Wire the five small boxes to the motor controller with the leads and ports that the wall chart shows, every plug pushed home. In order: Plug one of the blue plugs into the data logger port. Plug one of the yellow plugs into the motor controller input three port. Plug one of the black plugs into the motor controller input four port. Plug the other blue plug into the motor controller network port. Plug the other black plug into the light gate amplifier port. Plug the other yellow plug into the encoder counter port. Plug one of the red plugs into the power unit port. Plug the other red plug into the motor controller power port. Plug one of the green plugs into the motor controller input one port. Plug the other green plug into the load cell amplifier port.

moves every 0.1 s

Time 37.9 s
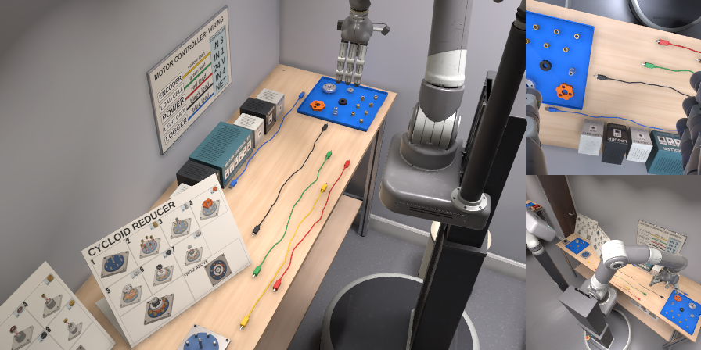C543 R576758665500600500471500404152t500408676i530590678m500590678r470590678e619646588

hold
Ri500503499r500503499
Ri500513494r500513494
Ri500520490r500520490
Ri500528483r500528483
Ri500522485r500522485
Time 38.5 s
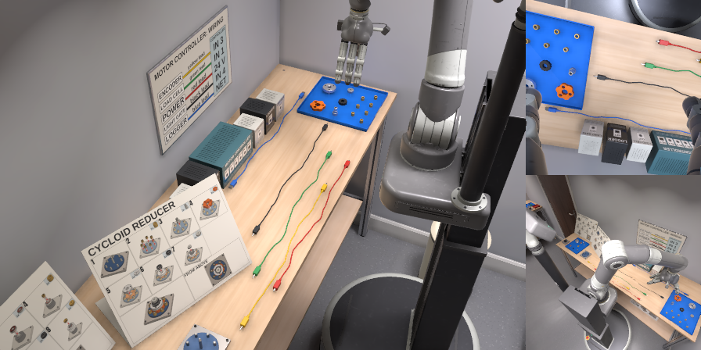C543 R576758665500600500471500404152t500407676i530615665m500590678r470615665e619646588

Ri500512491r500512491
Ri500506495r500506495
Ri500503497r500503497
Rt500501500m500499500
R496500493t500509500i500502498m500491500r500502498
R489499481t500512500m500488500
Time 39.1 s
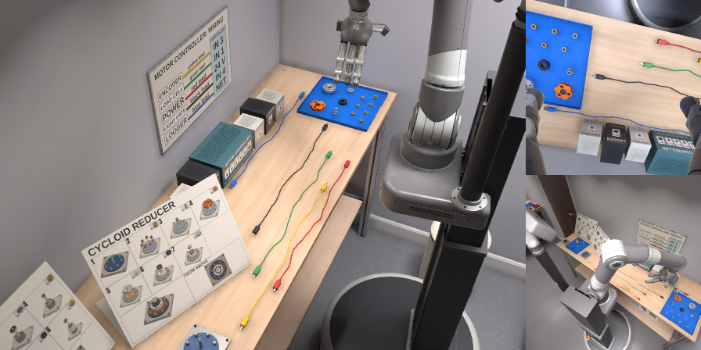C543 R575758663500600500471500404148t500412677i530621660m500584679r470621660e619645587

R481498469t500511499m500489499
R476498461t500509499m500490499
R474499458t500508500m500489500
R473499457t500507500m500488500
R474498457t500507500m500488500
